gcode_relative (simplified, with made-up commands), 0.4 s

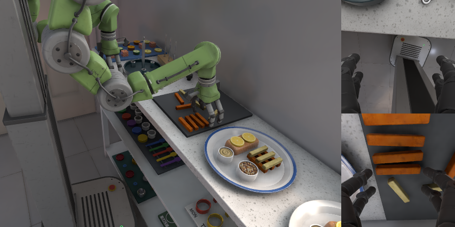R 477 -175 38, 21 4 -98, -15 99 0, 87, tips 18 -52 147, 18 51 147, -18 51 147, -18 -51 147. L 183 188 70, 0 0 -100, 22 -98 0, 126, tips 18 74 147, 18 -74 147, -18 -74 147, -18 74 147. Base. Camera 30 -806 565, 35 74 -58, 93 -37 9

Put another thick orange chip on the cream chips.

T1 G91 G1 X-0.9 Y-0.9 Z-3.8 A-0.5 B0.1 C0.0 S73.2
T1 M100 (thumb) 0.0 9.7 0.7
T1 M100 (index) 0.0 -8.4 0.0
T1 M100 (middle) 0.0 -8.4 0.0
T1 M100 (ring) 0.0 8.0 0.0
